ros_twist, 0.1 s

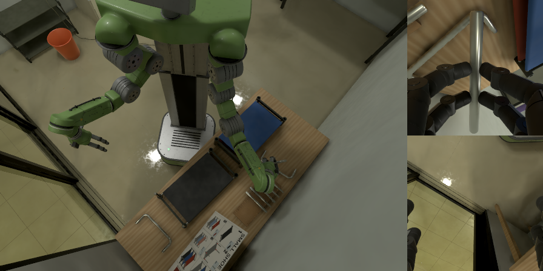R 370 -386 239, 0 0 -100, 0 100 0, 126, tips 18 -74 147, 18 74 147, -18 74 147, -18 -74 147. L 318 528 122, -57 36 -74, -80 -44 40, 6, tips 18 11 146, 18 -11 146, -18 -11 145, -18 11 145. Base. Camera 647 164 1303, -35 -1 -94, -12 99 3

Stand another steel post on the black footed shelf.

right_twist: {linear: {x: 0.000, y: 0.000, z: 0.000}, angular: {x: 0.00, y: 0.00, z: 0.00}}
right_gripper: {position: 0.126}
right_thumb: {thumb_x: 0.000, thumb_y: 0.000, thumb_z: 0.000}
right_index: {index_x: 0.000, index_y: 0.000, index_z: 0.000}
right_middle: {middle_x: 0.000, middle_y: 0.000, middle_z: 0.000}
right_ring: {ring_x: 0.000, ring_y: 0.000, ring_z: 0.000}
left_twist: {linear: {x: 0.017, y: -0.031, z: 0.016}, angular: {x: -0.17, y: 0.37, z: -0.60}}
left_gripper: {position: 0.000}
left_thumb: {thumb_x: 0.000, thumb_y: 0.000, thumb_z: 0.000}
left_index: {index_x: 0.000, index_y: 0.000, index_z: 0.000}
left_middle: {middle_x: 0.000, middle_y: 0.000, middle_z: 0.000}
left_ring: {ring_x: 0.000, ring_y: 0.000, ring_z: 0.000}
cmd_vel: {linear: {x: 0.000, y: 0.000}, angular: {z: 0.00}}
